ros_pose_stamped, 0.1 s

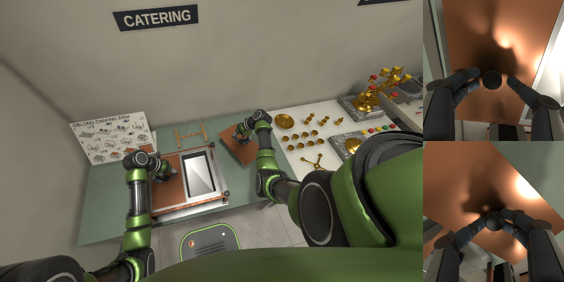R 579 -328 165, 0 0 -100, -42 -91 0, 21, tips 0 -19 144, 12 19 146, -12 19 146. L 438 130 218, 0 4 -100, -1 -100 -4, 43, tips 0 31 146, 12 -30 147, -12 -30 147. Base. Camera 101 -18 1026, 51 -13 -85, -25 -97 0
right_pose: {position: {x: 0.5792, y: -0.3281, z: 0.1652}, orientation: {x: 0.977, y: -0.214, z: 0.001, w: 0.001}}
right_gripper: {position: 0.0206}
right_thumb: {thumb_x: 0.0000, thumb_y: -0.0187, thumb_z: 0.1441}
right_index: {index_x: 0.0115, index_y: 0.0192, index_z: 0.1463}
right_middle: {middle_x: -0.0115, middle_y: 0.0188, middle_z: 0.1461}
left_pose: {position: {x: 0.4383, y: 0.1300, z: 0.2178}, orientation: {x: -1.000, y: 0.003, z: 0.002, w: 0.019}}
left_gripper: {position: 0.0435}
left_thumb: {thumb_x: 0.0000, thumb_y: 0.0307, thumb_z: 0.1456}
left_index: {index_x: 0.0115, index_y: -0.0298, index_z: 0.1467}
left_middle: {middle_x: -0.0115, middle_y: -0.0300, middle_z: 0.1467}
base: {forward: 0.0000, left: 0.0000, turn_left: 0.000}

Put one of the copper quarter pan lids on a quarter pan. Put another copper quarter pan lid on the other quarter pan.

right_pose: {position: {x: 0.5774, y: -0.3258, z: 0.1717}, orientation: {x: 0.977, y: -0.214, z: 0.001, w: 0.001}}
right_gripper: {position: 0.0057}
right_thumb: {thumb_x: 0.0000, thumb_y: 0.0084, thumb_z: 0.1311}
right_index: {index_x: 0.0115, index_y: -0.0076, index_z: 0.1343}
right_middle: {middle_x: -0.0115, middle_y: -0.0060, middle_z: 0.1352}
left_pose: {position: {x: 0.4386, y: 0.1302, z: 0.2303}, orientation: {x: -1.000, y: 0.003, z: 0.001, w: 0.019}}
left_gripper: {position: 0.0442}
left_thumb: {thumb_x: 0.0000, thumb_y: 0.0311, thumb_z: 0.1457}
left_index: {index_x: 0.0115, index_y: -0.0302, index_z: 0.1466}
left_middle: {middle_x: -0.0115, middle_y: -0.0303, middle_z: 0.1467}
base: {forward: -0.0001, left: 0.0000, turn_left: 0.000}
